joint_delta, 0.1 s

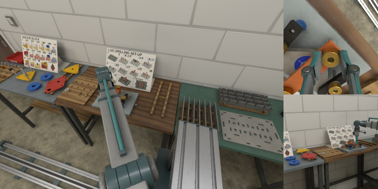R joints 53 95 38 38 0 -95 168, 370 -429 102, 0 0 -100, 66 75 0, 31. Torso joints 674. Base. Camera -22 93 786, 20 -67 -72, -96 -29 0

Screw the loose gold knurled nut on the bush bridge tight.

R499500500500500500441490
